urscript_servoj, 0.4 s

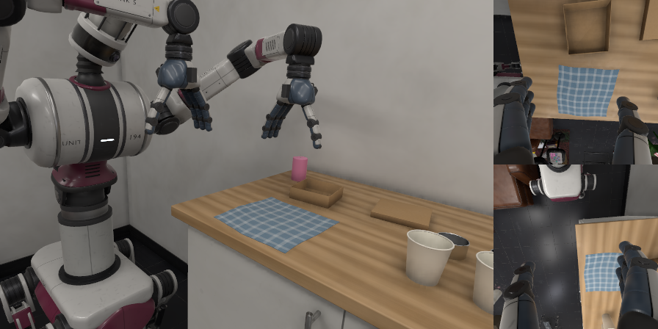R joints 159 2 75 86 -38 -85 -16, 457 75 215, -1 0 -100, 0 100 0, 126, tips 0 -75 145, 23 74 147, 0 74 147, -23 74 147. L joints 157 37 48 78 -52 -92 -155, 623 310 191, -2 0 -100, 100 -4 -2, 126, tips 0 76 145, 23 -74 147, 0 -74 147, -23 -74 147. Torso joints 116. Camera 1054 -347 315, -64 72 -25, 74 67 5
servoj([2.7669, 0.0372, 1.3040, 1.5043, -0.6674, -1.4877, -0.2717]) # right
rq_move(0) # right
set_thumb([0.000, -0.075, 0.145]) # right
set_index([0.023, 0.074, 0.147]) # right
set_middle([0.000, 0.074, 0.147]) # right
set_ring([-0.023, 0.074, 0.147]) # right
servoj([2.7459, 0.6474, 0.8334, 1.3577, -0.9064, -1.6136, -2.7105]) # left
rq_move(0) # left
set_thumb([0.000, 0.076, 0.145]) # left
set_index([0.023, -0.074, 0.147]) # left
set_middle([0.000, -0.074, 0.147]) # left
set_ring([-0.023, -0.074, 0.147]) # left
set_torso([0.116])

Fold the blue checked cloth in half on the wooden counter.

servoj([2.9640, 0.0578, 1.3424, 1.5869, -0.6298, -1.4699, -0.2071]) # right
servoj([2.9618, 0.7310, 0.8610, 1.5025, -0.9284, -1.6330, -2.6314]) # left
set_torso([0.069])
